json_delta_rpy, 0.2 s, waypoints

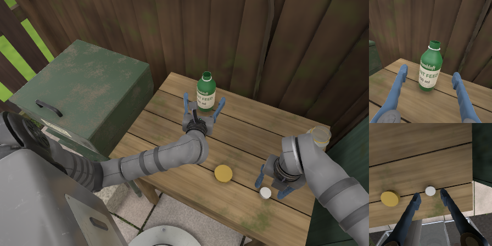R 500 -58 65, 0 0 -100, 37 -93 0, 56. L 546 310 116, 74 62 -26, 65 -76 0, 124. Camera 187 -78 781, 30 45 -84, 78 -62 -5

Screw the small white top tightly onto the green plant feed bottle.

{"right": {"position": {"x": 0.0, "y": 0.1, "z": -22.9}}, "left": {"position": {"x": 22.3, "y": 19.1, "z": -8.1}, "rotation": {"roll": 0.1, "pitch": 0.0, "yaw": 0.0}, "grip": 0.77}}
